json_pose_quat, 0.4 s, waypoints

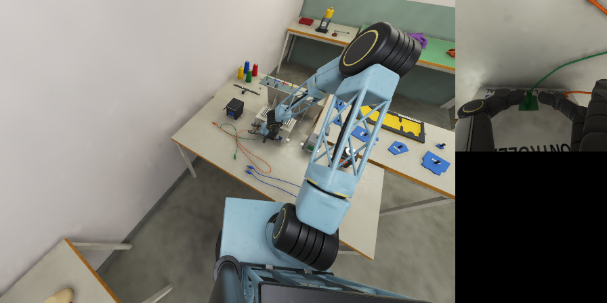R 708 -5 63, 32 -5 -94, 41 91 9, 23, tips 0 -24 158, 30 122 160, 0 22 160, -30 124 158. Base. Camera 11 209 932, 53 5 -85, 9 -100 0
{"arm": {"position": [0.708, -0.005, 0.063], "rotation": [0.166, 0.215, 0.962, 0.009], "gripper": 0.023, "thumb": [0.000, -0.024, 0.158], "index": [0.030, 0.122, 0.160], "middle": [0.000, 0.022, 0.160], "ring": [-0.030, 0.124, 0.158]}, "base": [0.000, 0.000, 0.000]}

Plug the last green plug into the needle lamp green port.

{"arm": {"position": [0.662, 0.035, 0.108], "rotation": [0.173, 0.377, 0.910, -0.025], "index": [0.030, 0.126, 0.156], "ring": [-0.030, 0.126, 0.156]}}
